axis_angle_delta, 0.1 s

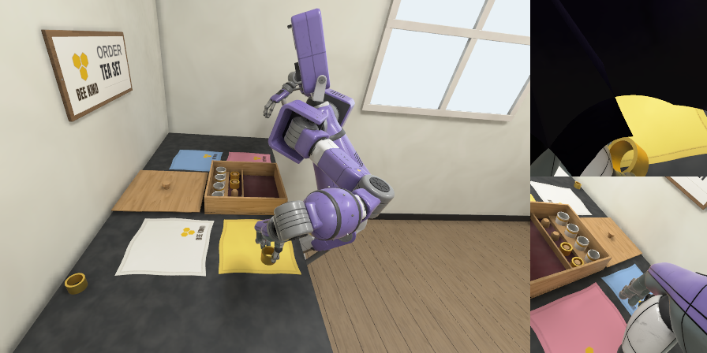R 365 -260 283, 0 0 -100, 53 85 0, 96, tips 15 -12 123, 21 106 124, 4 106 125, -13 107 122. L 4 513 128, -1 1 -100, -77 63 1, 38, tips 15 -20 124, 24 -73 125, 6 -73 125, -10 -42 56. Base. Camera -171 985 648, 36 -79 -49, -88 -46 10

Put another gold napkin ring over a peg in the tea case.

right position: 0.0 0.0 -0.1; rotation: 0.60 0.78 0.15 0.1; thumb: 0.0 0.0 0.0; index: 0.0 0.0 0.0; middle: 0.0 0.0 0.0; ring: 0.0 0.0 0.0
left position: 4.1 -2.5 0.4; rotation: -0.09 -0.04 -1.00 5.3; gripper: 2.3; thumb: 0.1 -1.7 -0.4; index: -0.1 0.9 -0.1; middle: 0.0 0.8 -0.2; ring: 0.0 0.0 0.0
base: 0.0 0.0 0.0
